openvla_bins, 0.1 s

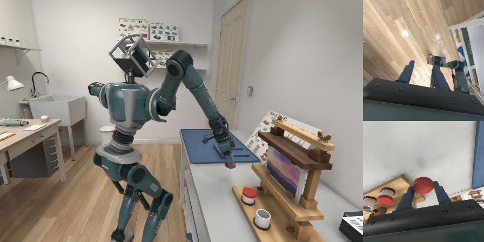R 230 196 849, 34 92 20, 18 -27 95, 50. L -395 -88 1527, -4 96 27, 81 18 -55, 46. Base. Camera 514, 3 -96 -28

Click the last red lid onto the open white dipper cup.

130 131 111 127 131 129 92 128 128 128 128 128 128 106 128 128 128
